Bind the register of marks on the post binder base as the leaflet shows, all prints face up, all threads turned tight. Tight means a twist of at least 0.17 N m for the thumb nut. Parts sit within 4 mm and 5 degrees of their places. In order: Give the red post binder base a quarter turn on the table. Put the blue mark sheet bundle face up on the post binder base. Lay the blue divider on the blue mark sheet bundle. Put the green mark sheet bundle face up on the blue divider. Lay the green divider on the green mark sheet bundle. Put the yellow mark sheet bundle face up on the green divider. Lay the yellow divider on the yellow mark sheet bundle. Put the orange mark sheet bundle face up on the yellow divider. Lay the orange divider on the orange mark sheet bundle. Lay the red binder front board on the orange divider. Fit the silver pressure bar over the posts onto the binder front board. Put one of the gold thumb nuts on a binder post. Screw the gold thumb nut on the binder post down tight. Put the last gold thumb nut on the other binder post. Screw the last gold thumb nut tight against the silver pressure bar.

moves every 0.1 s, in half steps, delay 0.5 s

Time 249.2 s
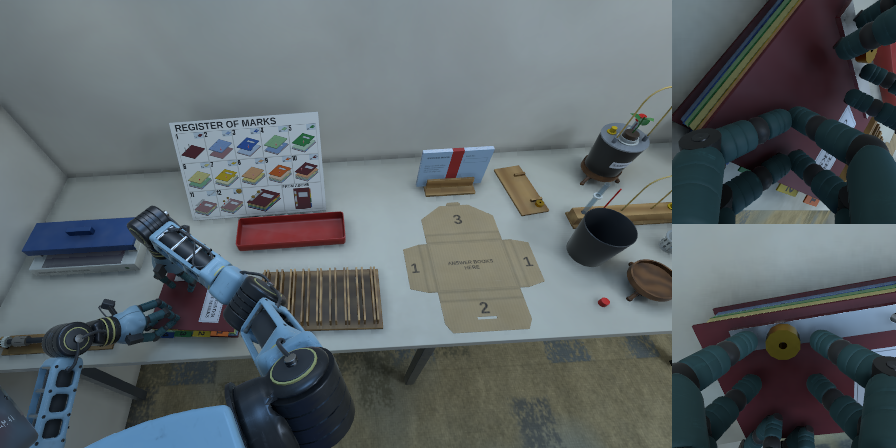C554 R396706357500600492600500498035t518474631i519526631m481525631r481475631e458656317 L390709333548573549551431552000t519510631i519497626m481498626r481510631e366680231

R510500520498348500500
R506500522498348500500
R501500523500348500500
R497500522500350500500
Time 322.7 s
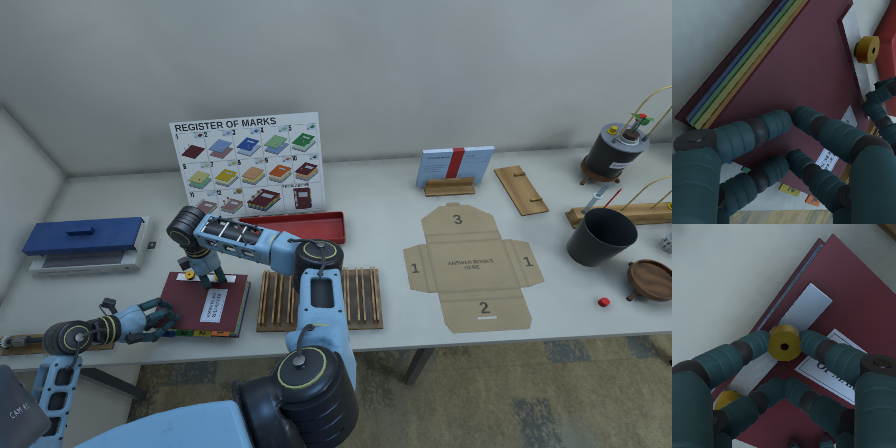C554 R413706359492600496546500411016t519484630i519516630m481505626r481495626e487648331 L389710334548573548552432552000t519509630i519498623m481497623r481507630e364680231

R515498515500652500500t500523489i500464479m500477485r500523485 Lt500501502i500492504m500495503r500498500
R518498512500652500500 Lt500505503i500488506m500491505r500502502
R521498508500652498500 Li500488505
R522498504500652498500
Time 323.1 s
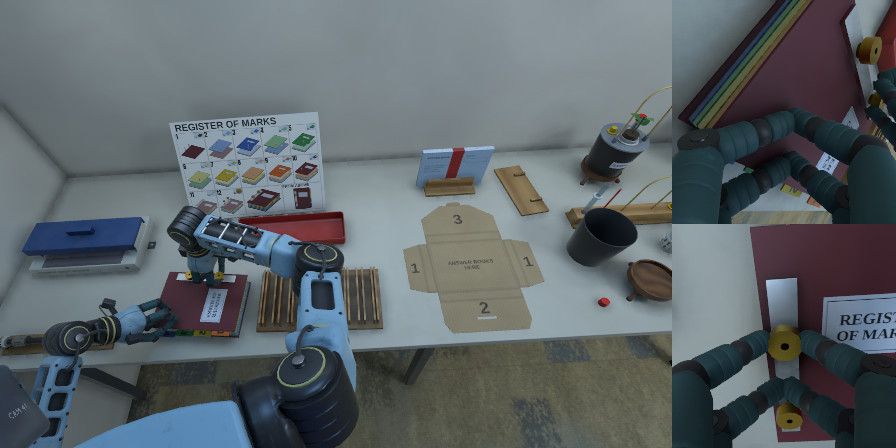C554 R413706362492600502468499405016t519485630i519516630m481505627r481495626e487650330 L389710334547574548552432552000t519507629i519500622m481499622r481506629e364680231

R520498500500652498500 Lt500487493i500508495m500509495r500481488
R522498494500652498500t500522490i500465480m500478486r500522487 Lt500474483i500524482m500523481r500467471
R520498492500650498500e487518485 Lt500472479i500529475m500528474r500464464
R517498487500650500500 Lt500480487i500520484m500521483r500471475
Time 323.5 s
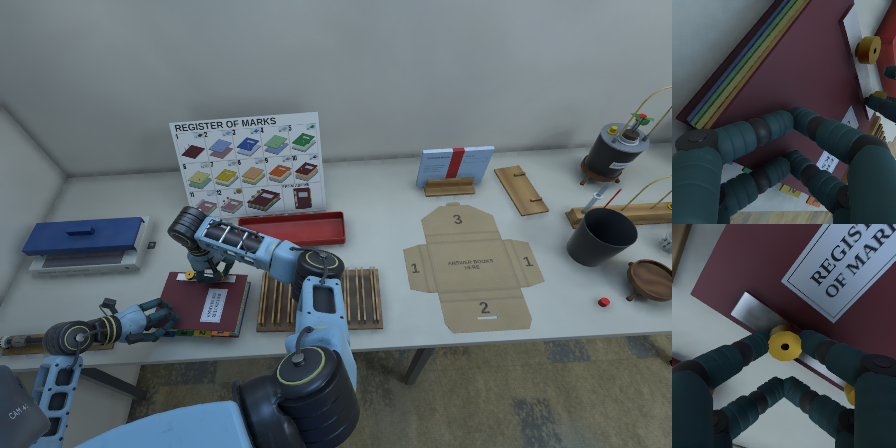C554 R415706364496600507408499462016t518485630i519517631m481505627r481495626e486654328 L390710334548573548552432551000t519511631i519498624m481497623r481509631e364680231

R515498485500650500500t500522490i500466480m500479486 Lt500486492i500512491m500514490r500478484
R512498480500652500500t500522490i500467481m500479487r500521487 Lt500492496i500504497m500507497r500485492
R508498479500652498500t500521490m500480487r500520487 Lt500498500i500496502m500499502r500493498
R503498478500652498500i500468482m500480488r500520488 Lt500505503i500487506m500491506r500502503
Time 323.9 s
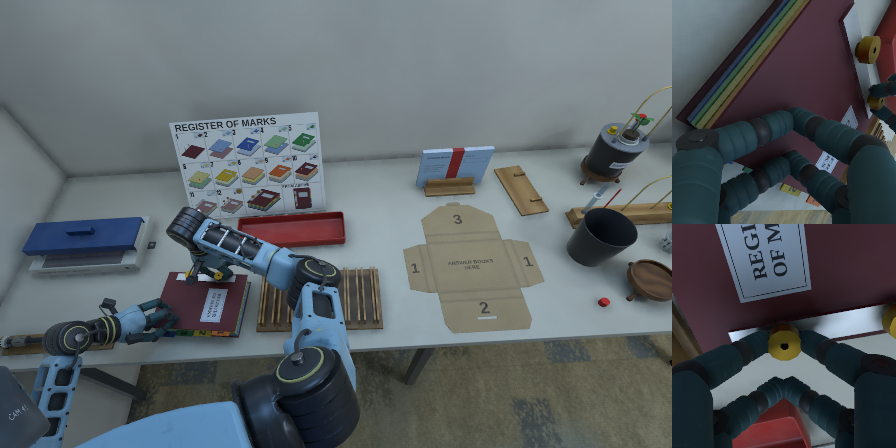C554 R418706364503600507410500544016t518484630i519516631m481505627r481495627e484657325 L389710334548573548552432552000t519507629i519500622m481498622r481505629e364680231

R499498477500652498500
R494498478500652500500t500521491i499469483m500481488r500519488
R490498481500652500500e472522470 Lt500493497i500499500m500501500r500490495
R487498485500652500500 Lt500480488i500517489m500517488r500473480
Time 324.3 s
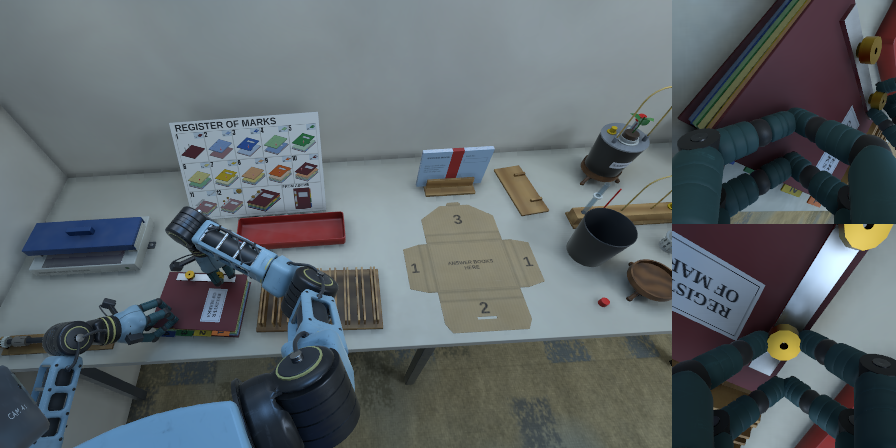C554 R421706362508600502474500596016t519484630i519516631m481505627r481495627e481662321 L389710334547573548552432552000t519508629i519500622m481498622r481506629e364680231

R484498489500650500500t500520491i499470483r500519489 Lt500470479i500529475m500528474r500463463
R481498492500650500500i499470484m500481489r500518489 Lt500477484i500525480m500525478r500468470
R480498496500650500500t500514495i499478490m500487493r500513493 Lt500483490i500517488m500518487r500474480
R480498500500652500500t500504499i500493498m500496498r500504498 Lt500489494i500509494m500510494r500481488
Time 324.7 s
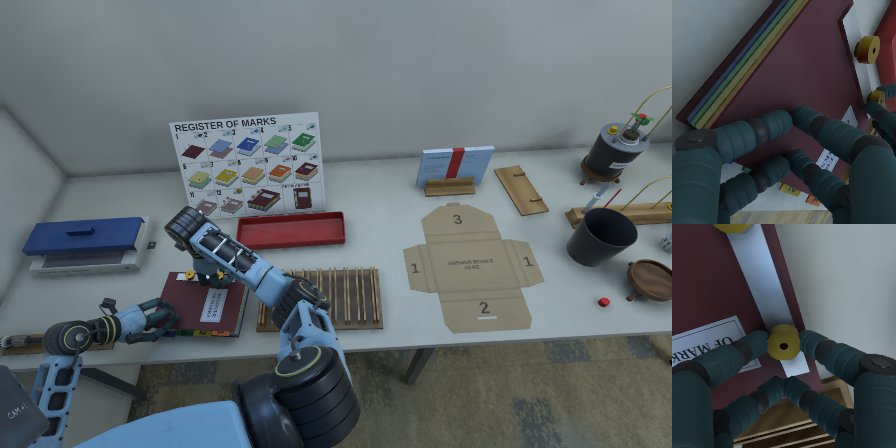C554 R420706358507600495555500583016t519484630i519516631m481505627r481495627e477666316 L389710334548573548552432551000t519513631i519497624m481496623r481509631e364680231

R481498502500642500500t500499500i500501500m500501500r500499500 Lt500495498i500501499m500503499r500489495
R487500503500600498500t500497500i500503500m500503500r500497500 Lt500501502i500492504m500495504r500498501
R494500501500554498500t500495499i500505499m500506500r500494500 Lt500505503i500487506m500491506r500502503
R498500500t500491500i500509500m500514502r500486502 Li500488505r500502502
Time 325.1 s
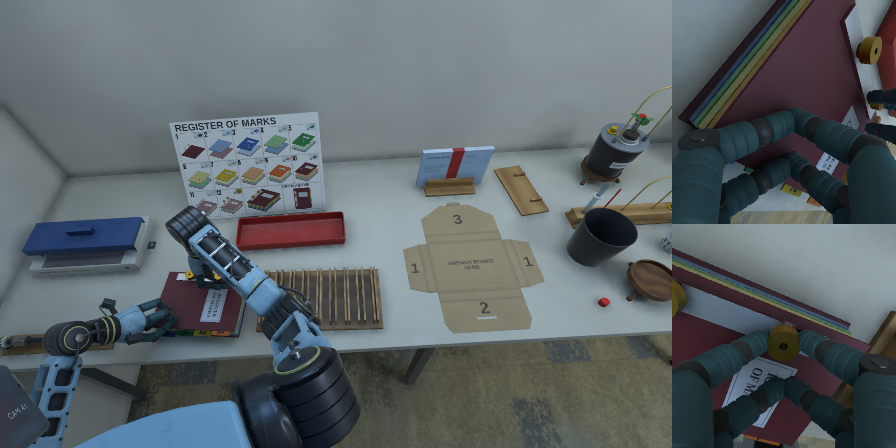C554 R417706356501600491599500514016t519484631i519516631m481505627r481495627e471669310 L389710334548573548552432552000t519507628i519500622m481499621r481506628e364680231

Rt500492500m500515503r500485503 Lt500502501
Rt500497501i500504501m500512503r500488503 Lt500487493i500508495m500510495r500481488
Ri500501500m500508502r500492502 Lt500474483i500524482m500524481r500467472
Lt500472479i500529475m500529473r500464463
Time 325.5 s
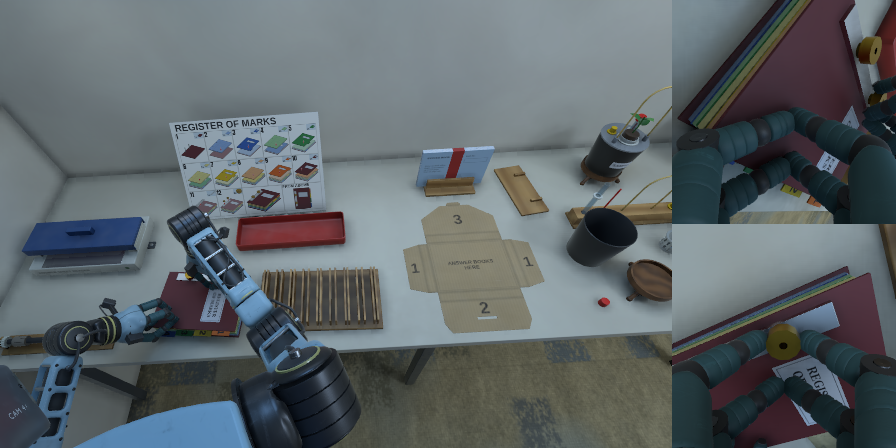C554 R414706357495600492584500445022t519481631i519519631m481508628r481492628e466670305 L389710334548573549552432552000t519510630i519499623m481497622r481507630e364680231

Rt500501500 Lt500479486i500522483m500523481r500470473
Lt500485491i500514490m500515489r500476482
Rm500501500r500499500 Lt500491496i500506496m500508496r500483491
Lt500498500i500498501m500500501r500491497
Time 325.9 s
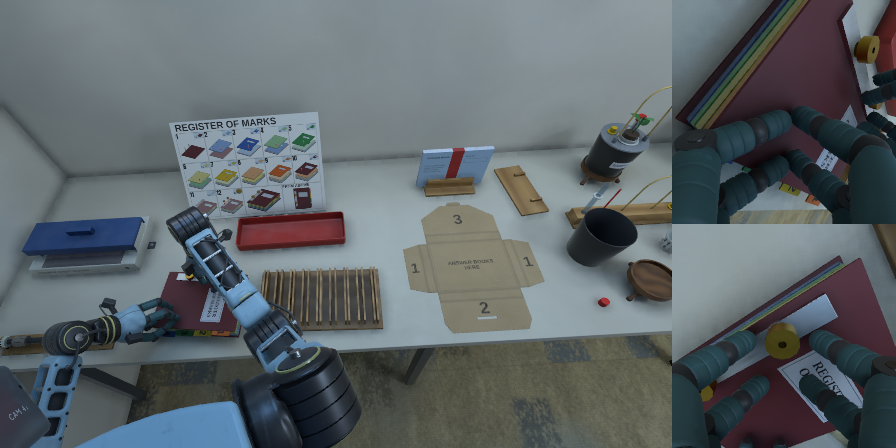C554 R414706357495600493581499441036t519473631i519526631m481522630r481478630e465670305 L389710334548573548552432551000t519508629i519499623m481497623r481506630e364680231

R507500497500466500500 Lt500504503i500489505m500492505r500501502
R511500494500420500500 Lt500505502i500487505m500491505r500502502
R517500495500380500500 Li500488505
R521500496500360502500 Lt500493496i500501499m500503499r500489494
R524500501500352502500 Lt500478488i500518488m500519487r500472479
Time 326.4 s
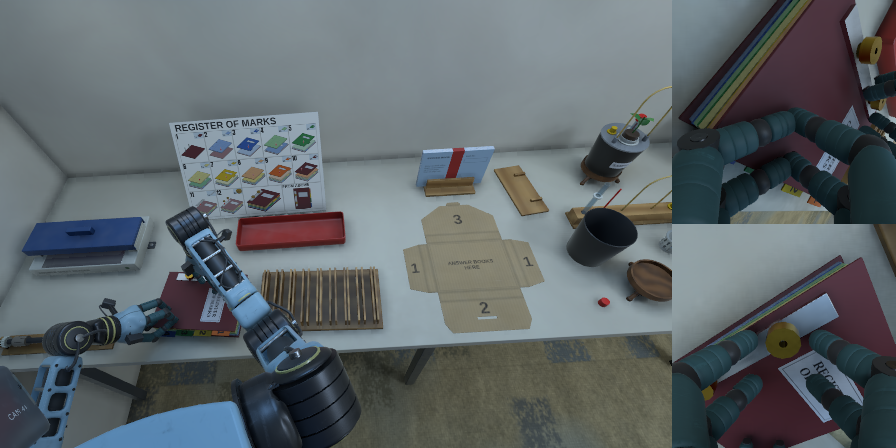C554 R414706357495600493581499442035t519474631i519525631m481525631r481475631e465670305 L389710334547573549552432552000t519509629i519500622m481498622r481506629e364680231

R523498505500350500500e543482540 Lt500470479i500530475m500529473r500463463
R523500509500350500500e542478541 Lt500477485i500524481m500524479r500469471
R520500514498350500500 Lt500483490i500516489m500517488r500475481
R517500516498350500500 Lt500489495i500508495m500510495r500482489
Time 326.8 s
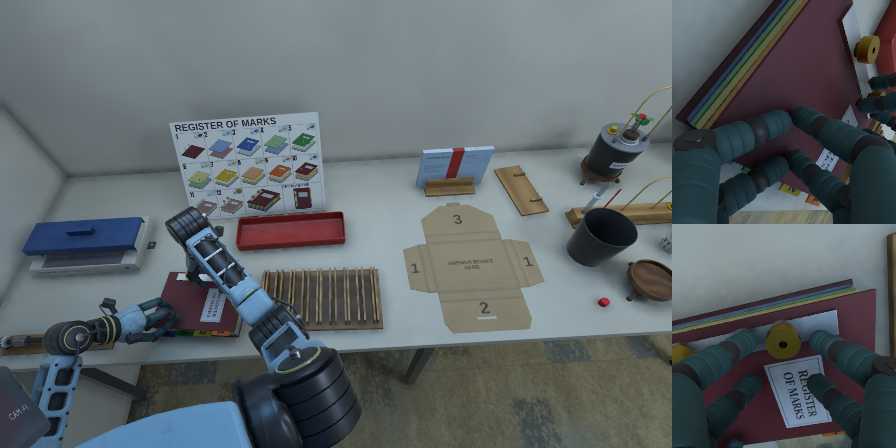C554 R416706356500600492600499492035t519474631i519525631m481525631r481475631e469669309 L389710334548573548552432551000t519512631i519497623m481496623r481508631e364680231

R512498519498350500500 Lt500496499i500500499m500502500r500490496
R508498520498350500500 Lt500502501i500491504m500494504r500499501
R504500521498348500500 Lt500505502i500488505m500491505r500502502
R499500522500348500500 Lt500504502i500488505m500492505r500502502
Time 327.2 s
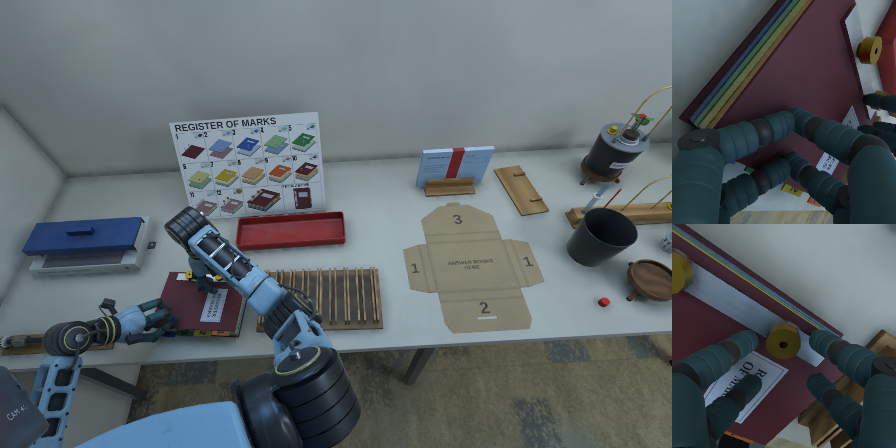C554 R420706357506600495572499569035t519474631i519525631m481525631r481475631e476667315 L389710334547573549552432552000t519507628i519500622m481498621r481506628e364680231

R494500521500350500500 Lt500501501i500491504m500494504r500499500
R488500518500350500500 Lt500486493i500510494m500511494r500480487
R485500515498350500500 Lt500473482i500525481m500526480r500465470
R483500513498350500500 Lt500473480i500528476m500529475r500464465
